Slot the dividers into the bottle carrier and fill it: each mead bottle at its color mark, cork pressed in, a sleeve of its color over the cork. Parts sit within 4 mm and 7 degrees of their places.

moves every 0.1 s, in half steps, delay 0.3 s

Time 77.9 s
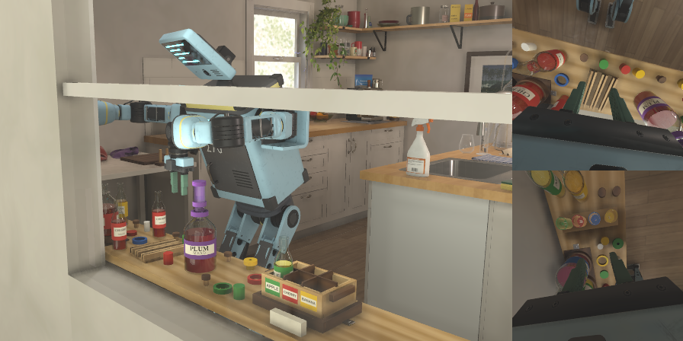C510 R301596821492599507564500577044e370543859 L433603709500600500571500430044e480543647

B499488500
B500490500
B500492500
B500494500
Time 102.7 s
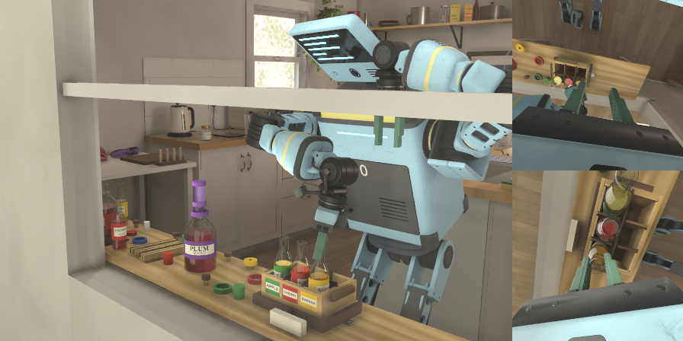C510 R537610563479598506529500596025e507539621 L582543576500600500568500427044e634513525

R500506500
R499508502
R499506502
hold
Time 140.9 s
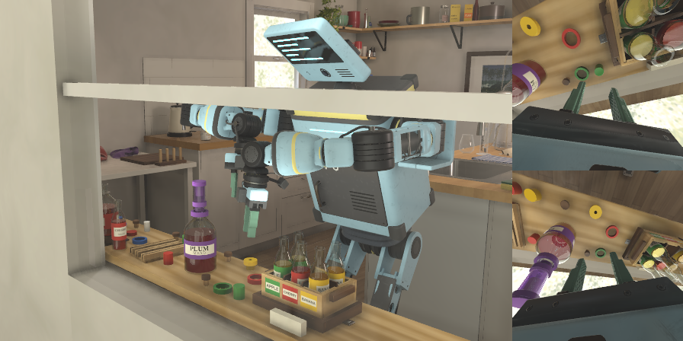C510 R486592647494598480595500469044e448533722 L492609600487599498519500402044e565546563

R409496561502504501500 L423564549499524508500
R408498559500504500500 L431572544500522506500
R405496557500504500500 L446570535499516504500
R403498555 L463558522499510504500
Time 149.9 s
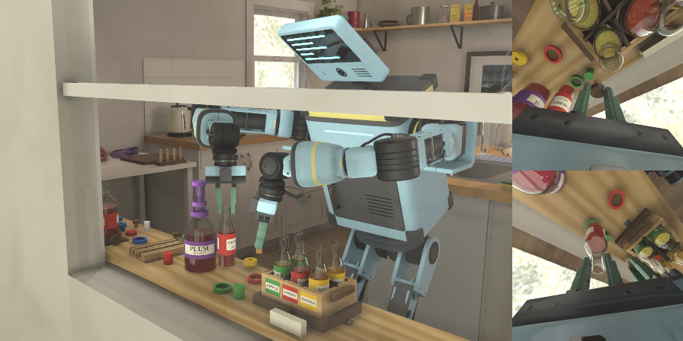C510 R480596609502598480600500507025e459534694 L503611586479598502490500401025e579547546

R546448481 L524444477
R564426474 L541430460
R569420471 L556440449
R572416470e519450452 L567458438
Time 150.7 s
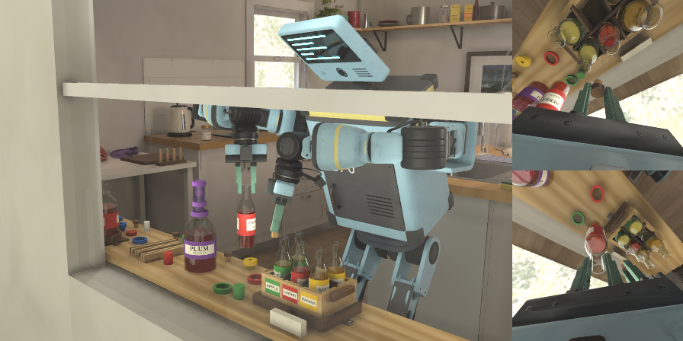C510 R496578602501598480600500507025e462525683 L515596575479598502490500401025e594539537

R594456462e547462430 L568504436
R600480460e550472427 L554500450
R600502460e553484424 L537498465
R584540466e544506431 L520502482
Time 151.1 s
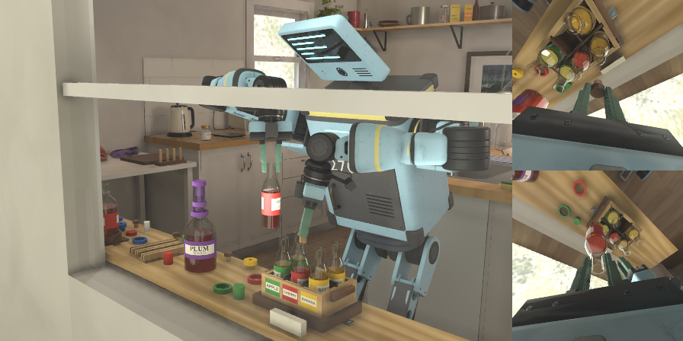C510 R515562594501598480600500506025e472513666 L533596558479598502490500401025e618539529

R567566472499500497500e533520444
R539588483e516536459
R518592492e505540472
R504578500
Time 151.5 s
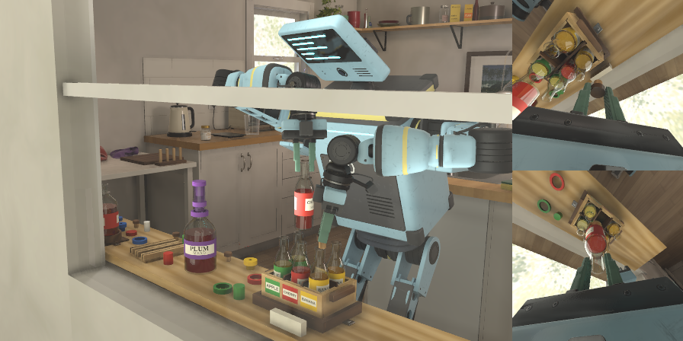C510 R534566586501598479600501507025e481513651 L540595551479598502489500401025e625539529

R501554503
R500524500
hold
hold
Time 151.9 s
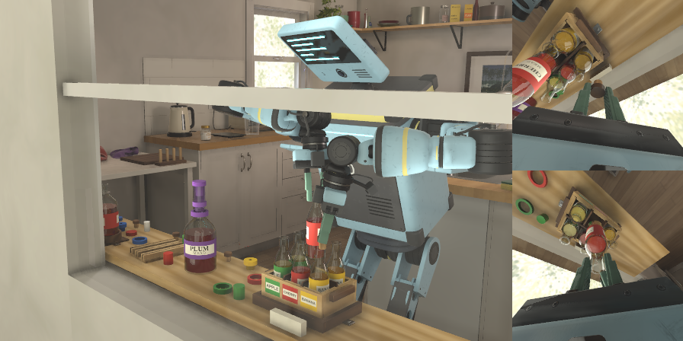C510 R538582584502598479600500507025e482519647 L540596551480598502490500401025e625540529

R499498502
hold
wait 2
R499506502
R499516504
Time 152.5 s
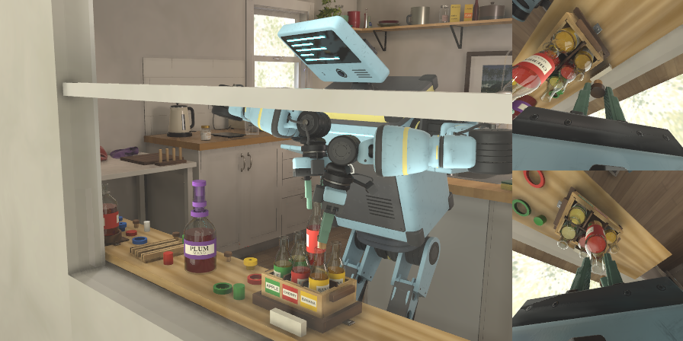C510 R538586584502598479600500507025e482521647 L540596551479598502490500401025e625540529

R499526504
R499532502
R499536502
R500536500
R500536500
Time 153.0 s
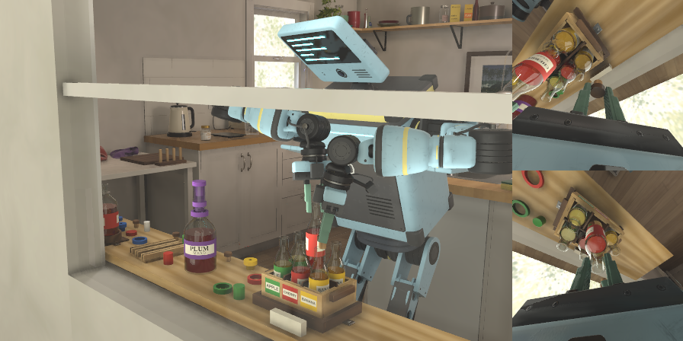C510 R538589585502598479600500507025e481523647 L540596551479598502490500401025e625540529

R500536500
R500534500e505514493
R502536501e505512493
R500534500
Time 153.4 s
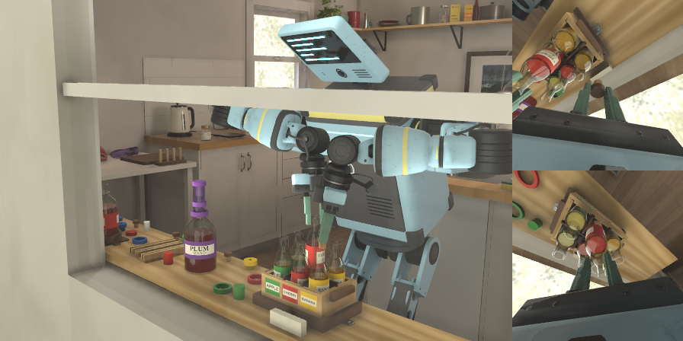C510 R538597585502598479600500507025e481528646 L540596551479598502490500401025e625540529

R501538503
R500530500
R500526500
R500514500
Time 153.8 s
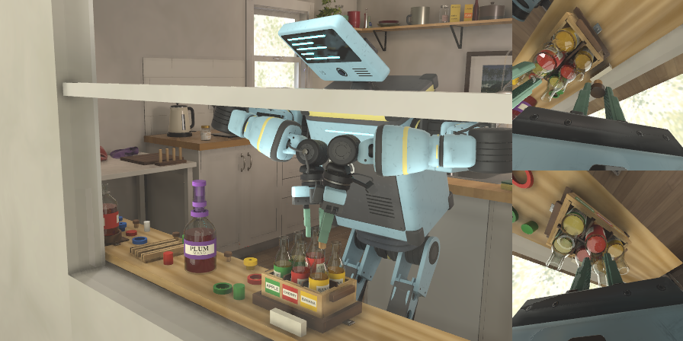C510 R538606585502598479600499507025e481531644 L540596551479598502490500401025e625539529

hold
hold
hold
hold
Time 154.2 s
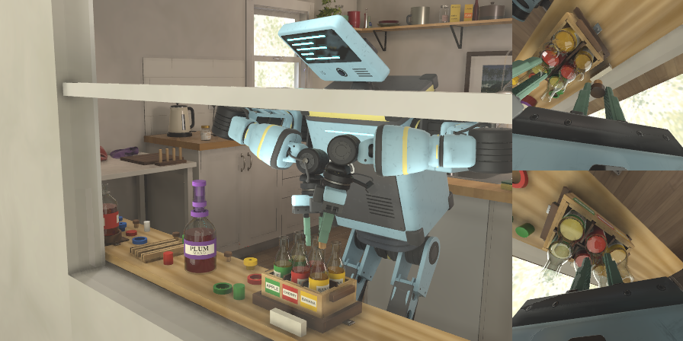C510 R538610585502598479600500507025e481534644 L540595552479598502490500401025e625539529

R500498500
hold
hold
hold
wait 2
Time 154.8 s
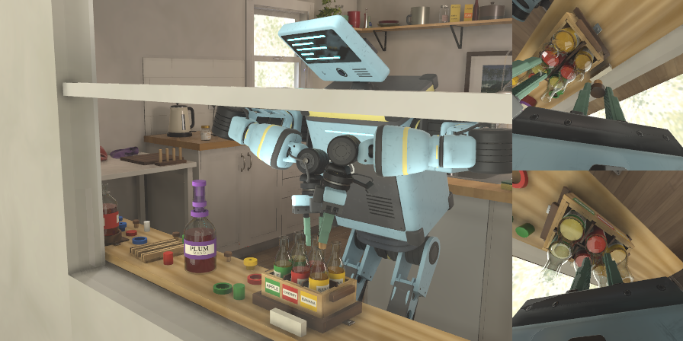C510 R538610585502598479600500507025e481534644 L540596551479598502490500401025e625539529

hold
hold
R500500500500500500519
R500504500
R499508502
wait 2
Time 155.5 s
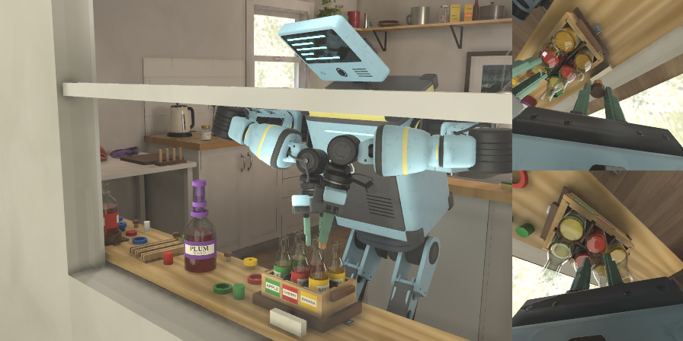C510 R538611585502598479600500507039e481535643 L540596551479598502490500401025e625539529

hold
R500492500 L500498500
R497464503
R489438513502504501500 L502498505
R469436540504512501500 L510492523
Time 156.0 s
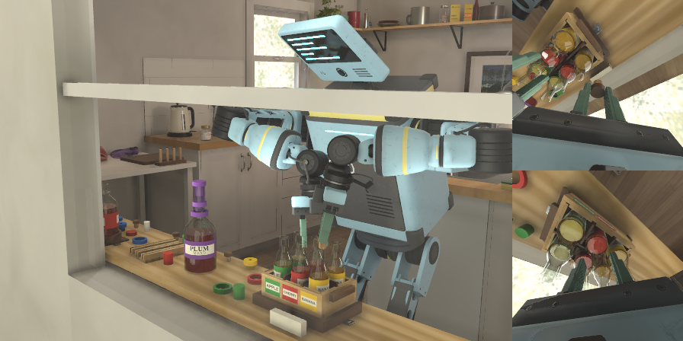C510 R538611585502598479600500507044e481535644 L540596551479598502490500401025e625539529

R451454565504520500500e459460561 L519486544
R438480581506524500500e453476572 L525480561
R433504588506526500500e452490578 L531480570
R433524588507526498500e453502582 L531490568
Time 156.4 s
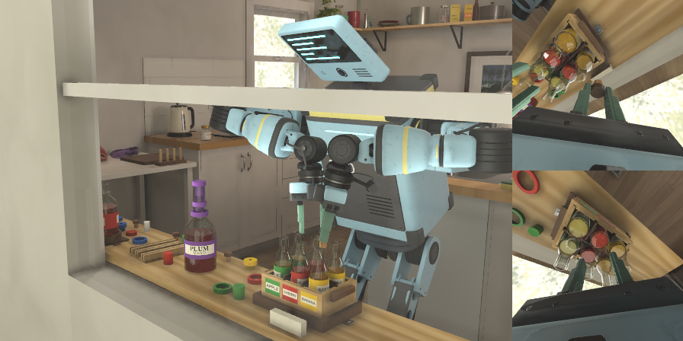C510 R534600591500598481600500501044e476527652 L541594555479598502490500401025e625538529

R435534584507526498500 L526500560
R437542585509526499500 L517514543
R435542584508526501500 L511518526
R437544585507524498500 L506512513
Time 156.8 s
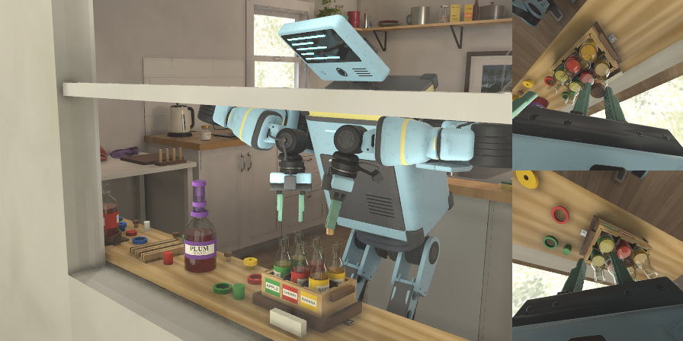C510 R522600607498599484599500484044e468526665 L547591567479598501490499401025e626537529

R437544583507524498500e478524594
R437544585507526498500e485522597
R437542583507526498500e490522601
R437544585505524498500e499528607
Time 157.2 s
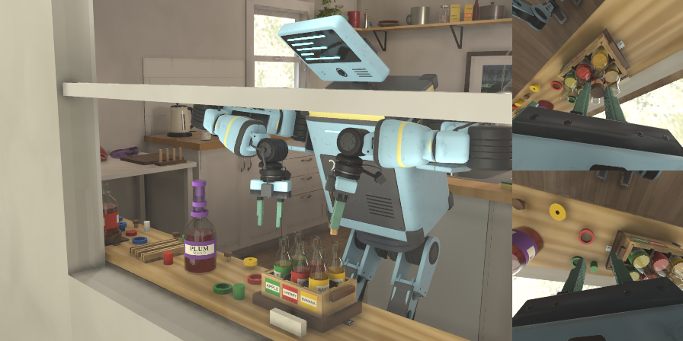C510 R507611627497599490593499464044e459533689 L550594574479598502490500401025e624538529

R437544585505524498500e506522605
R439542584505526498500e514520602 L500500500
R440542582505526498500e523534601
R442544576505522498500e527538595
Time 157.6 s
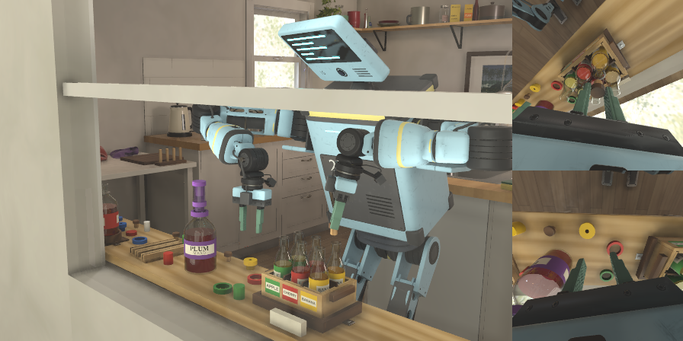C510 R495619643497600495586500449044e458537707 L550594574479598502490500401025e624538529

R452550567505518498500
R468548543503512499500
R482542523503508499500
R493524508
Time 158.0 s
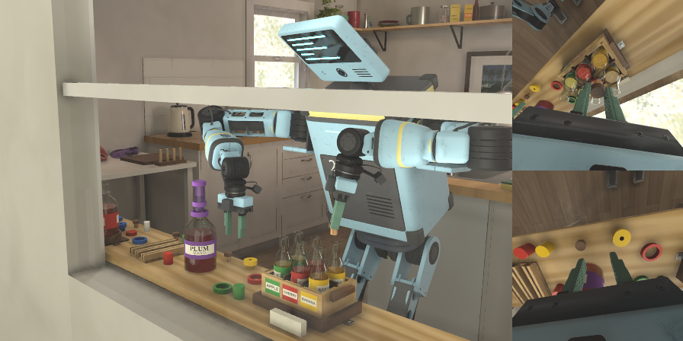C510 R482629662499600499574500433044e464545732 L550594574479598502490500401025e624538529

hold
hold
hold
hold
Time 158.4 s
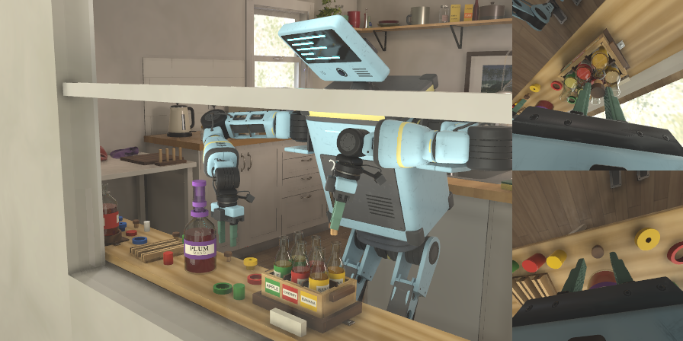C510 R478636667500600500571500429044e465546734 L550594574479598502490500401025e624538529

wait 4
R502522501 L503506499
R502544501e496522488 L506514500
R502548501e496526488 L506520500
R500534500 L507518498
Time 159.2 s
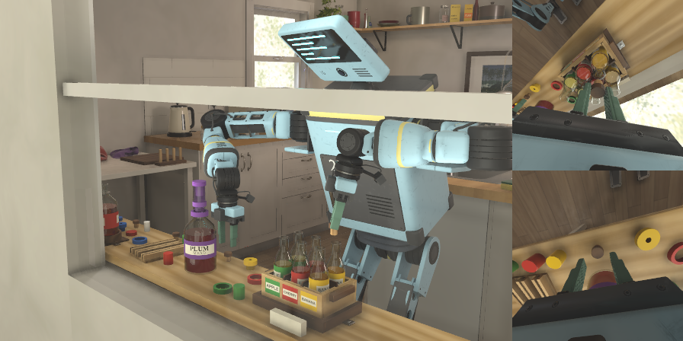C510 R478636667500600500571500429044e465546734 L550594574479598502490500401025e624538529

R500518500 L504520500
R500506500 L502524501
L500526500
L500524500
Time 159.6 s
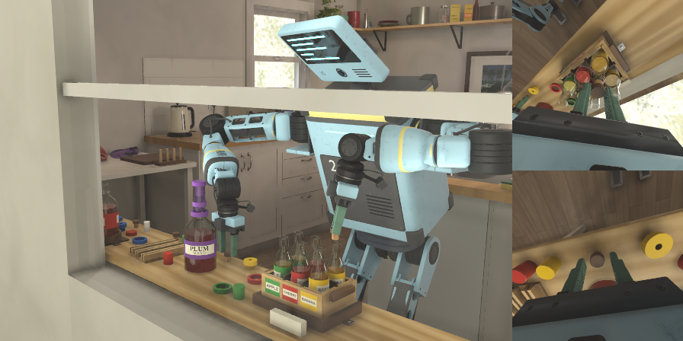C510 R479645667500600500571500429044e464551731 L551598573479598502490500401025e625540529

L500514500
hold
hold
hold
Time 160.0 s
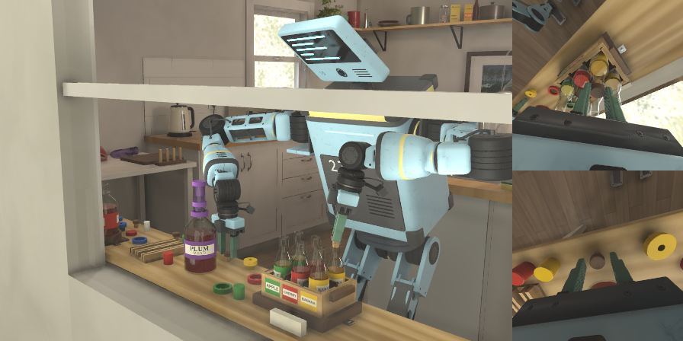C510 R479646667500600500571500429044e464551731 L551603573479598502490500401025e625543529

hold
R500500500500500500475 L500502500500500500511
hold
hold
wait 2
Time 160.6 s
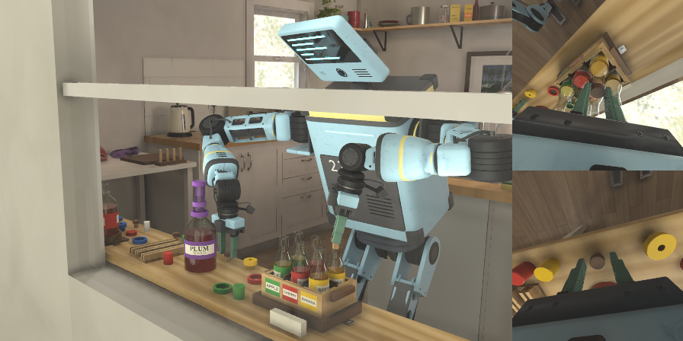C510 R479646667500600500571500429036e464551731 L551603573479598502490500401034e625543529

hold
R504484495500500500493 L500488500
R507454488500500500504 L503468499501500498500e502476501
R517428474 L512460492500500494500
R528416457 L526464484500500489500
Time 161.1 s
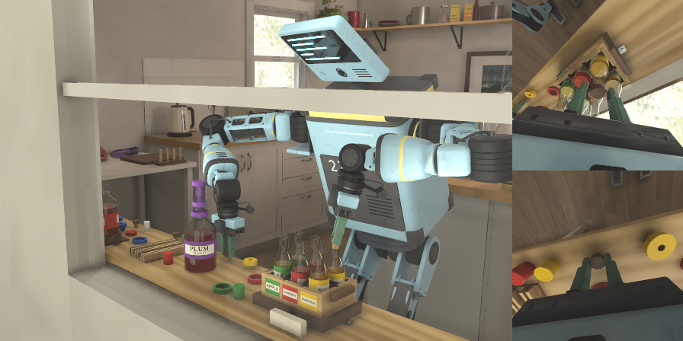C510 R479645667500600500571500429025e464551731 L551603573479598502490500401036e625543529

R540422441 L533478481499500487500
R547432428 L530488479498500488500
R553442420e476478407 L518496486499500491500
R554448416e481474394
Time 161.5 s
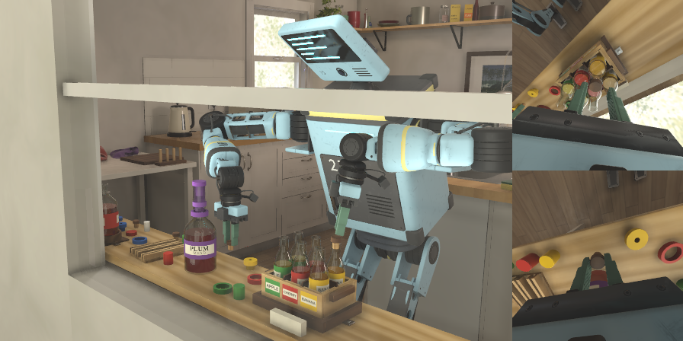C510 R482632662500600500571500429025e463547729 L554596572483599502490500401036e627539529

R554450416e488472392 L503500499
R556452419499500497500e498476396
R556448417e506474397 L500500500
R556450417e512474399
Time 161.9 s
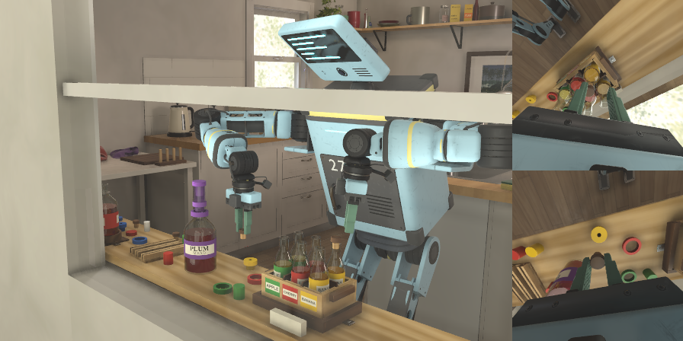C510 R493619645499600500571501429025e458542710 L558595569490599501489500401036e630537529

R554450416e520474398
R556452419e528476401
R556448419e531476409
R556452419e536476413
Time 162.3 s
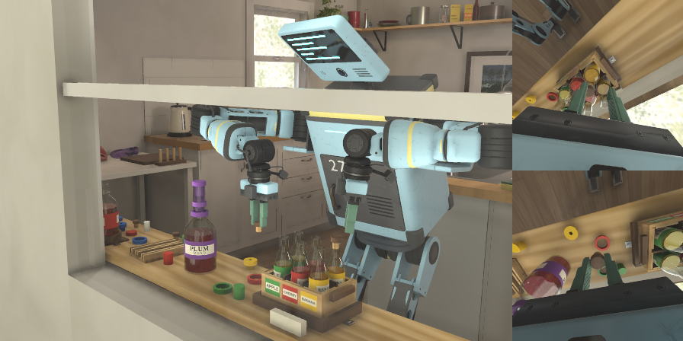C510 R504608628500600500571500429025e459537687 L558595569490599501489500401036e630537529

R553456420e544474416
R552464422
R545482434
R532506450
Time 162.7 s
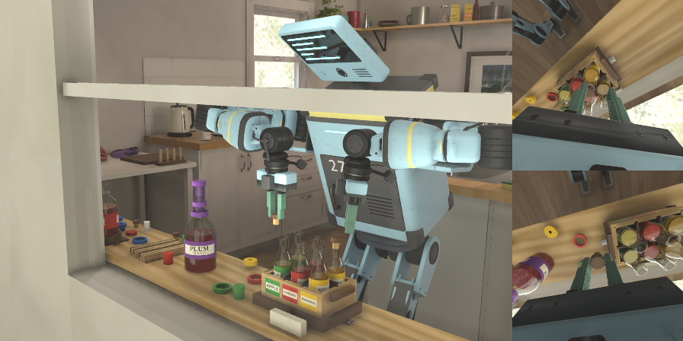C510 R516598610500600500570500429025e466531667 L558595569490599501490500401036e630537529

R518514471
R507510488
hold
R499500502501500498500
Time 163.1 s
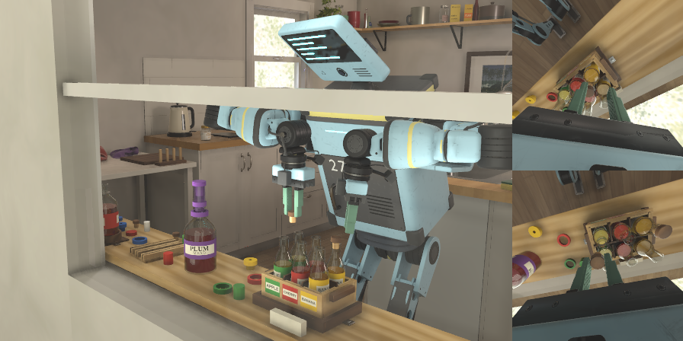C510 R525594595499600500570501429025e476530651 L558595569490599501490500401036e630537529

hold
hold
hold
hold
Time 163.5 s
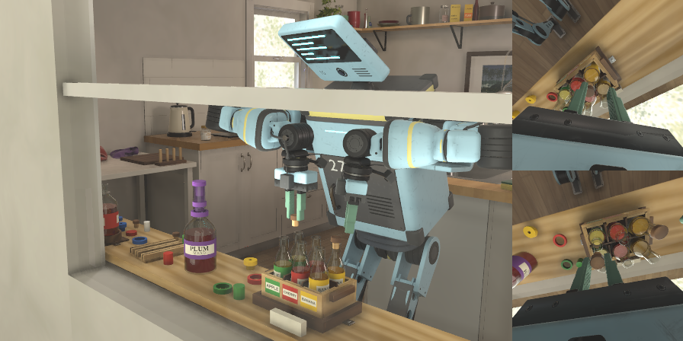C510 R526595594500600500570500429025e476531651 L558595569490599501490500401036e630537529

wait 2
R506506502
R510514506
R512518509
R510518508
R507522505
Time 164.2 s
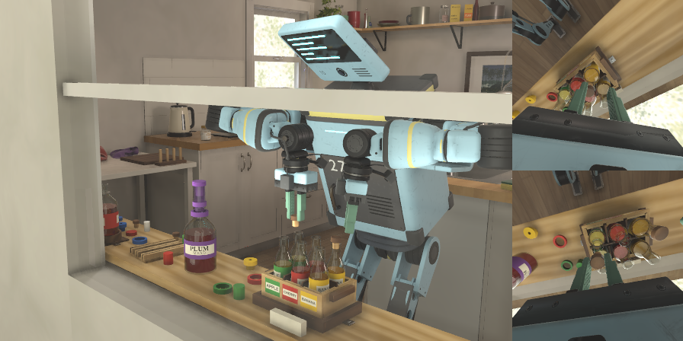C510 R526596594500600500571500429025e476531651 L558595569490599501490500401036e630537529

R504524501
R500526500
R500522500
R500514500
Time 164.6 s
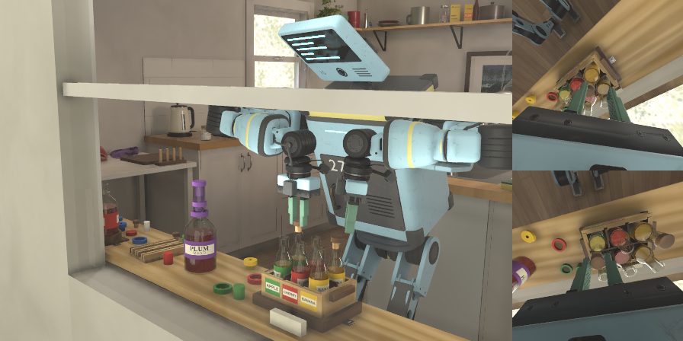C510 R528601596500600500571500429025e476534650 L558595569490599501490500401036e630537529

hold
hold
hold
hold
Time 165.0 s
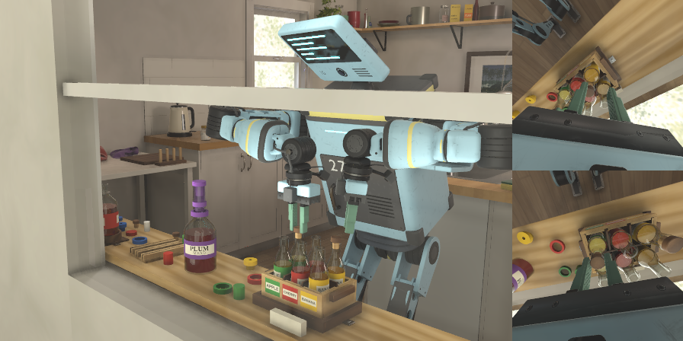C510 R528604596500600500571500429025e476536650 L558595569490599501490500401036e630537529

R500500500500500500519 L500500500500500500464
hold
hold
hold
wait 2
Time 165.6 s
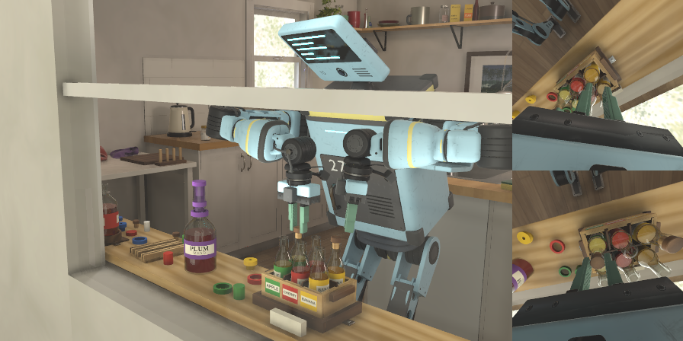C510 R528604596500600500571500429025e476536650 L558595569490599501490500401006e630537529

hold
hold
hold
L500498500
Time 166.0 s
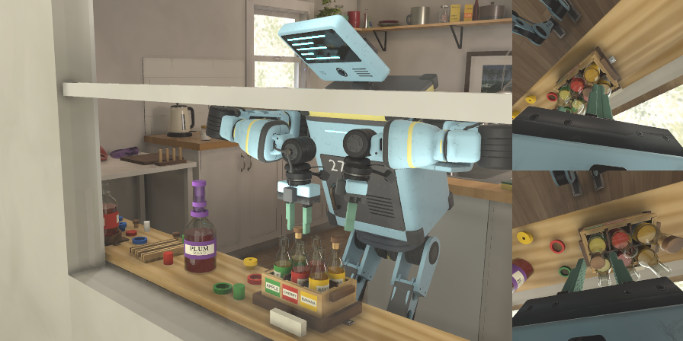C510 R528604596500600500571500429044e476536650 L558595569490599501490500401000e630537529

R499484502e499484504
R497460507e496470509 L500500500
R491442524 L492496503499500497500
R484440547 L479486511498500493500
R474462565 L465484518498500488500
R469500578 L459492523499500487500
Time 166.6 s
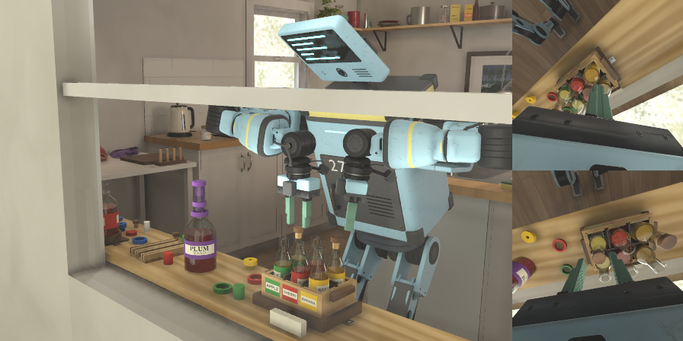C510 R528599597500600500571500429044e475533651 L558595569490599501490500401000e630537529

R469534580 L467506517501500487500e438494510
R472554573e468522560 L481520510e465500508
R477562564 L492520503499500497500
R480560557499500502500
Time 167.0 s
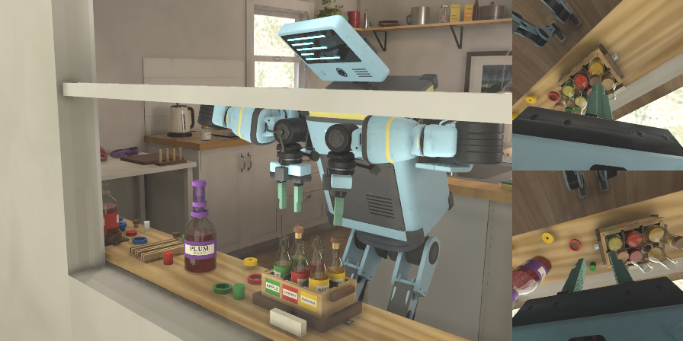C510 R523594612500600500571500429044e469529662 L551592573498600500489500401000e618535530

R484554547 L500504500
R486540535
R492524520
R496510509
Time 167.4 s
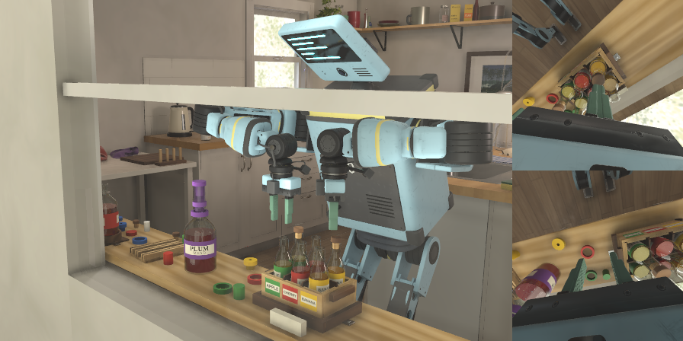C510 R518606625500600500571500429044e463535674 L549595574500600500490500401000e613535531

hold
hold
hold
hold
